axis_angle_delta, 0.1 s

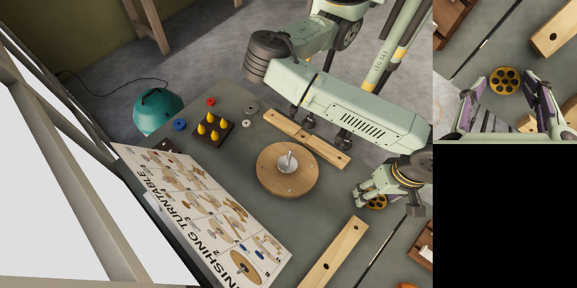R 529 369 18, 0 0 -100, 71 -70 1, 72. Base. Camera 914 292 661, -27 -47 -84, -73 67 -14

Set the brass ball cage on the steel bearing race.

gripper: 5.2
base: 0.0 0.0 0.0
